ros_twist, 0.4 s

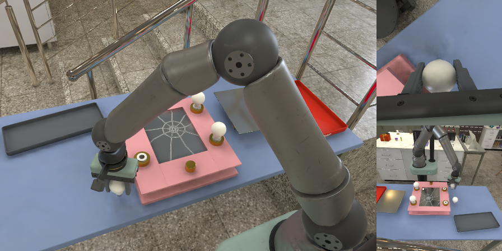R 390 357 909, 0 0 -100, 52 86 0, 45. Base. Camera -72 414 1626, 62 -34 -71, -41 -91 8

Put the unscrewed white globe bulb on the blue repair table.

twist: {linear: {x: 0.000, y: 0.000, z: -0.028}, angular: {x: 0.00, y: 0.00, z: 0.00}}
gripper: {position: 0.041}
cmd_vel: {linear: {x: 0.000, y: 0.000}, angular: {z: 0.000}}
